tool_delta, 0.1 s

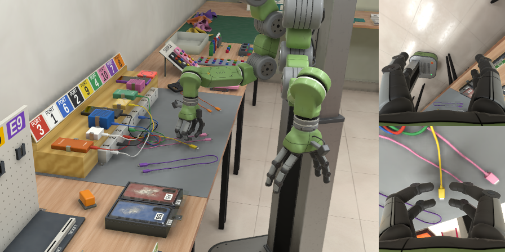R 23 857 1808, 0 100 0, 61 0 79, 26, tips 18 -21 131, 18 21 131, -18 21 131, -18 -21 131. L 294 638 1112, 0 100 0, -93 0 -38, 126, tips 18 74 147, 18 -74 147, -18 -74 147, -18 74 147. Base. Camera 893, 1 41 91, 100 -3 0

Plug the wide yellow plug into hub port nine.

R497499511500500500499t500500500i500500500m500500500r500500500 L500500500 B500500500
